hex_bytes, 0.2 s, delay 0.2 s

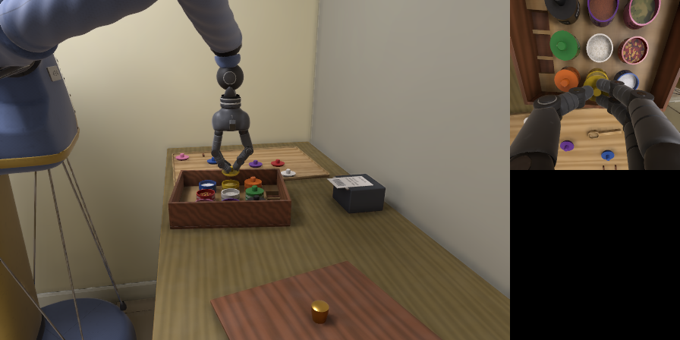R -69 365 1057, 0 100 0, -100 0 -6, 4, tips 0 -14 176, 15 11 177, -15 12 177. Base. Camera 475, 0 34 94, 100 -1 0

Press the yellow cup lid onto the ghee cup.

8007FF8DB800800800FFF800800800800800800800800800800800800
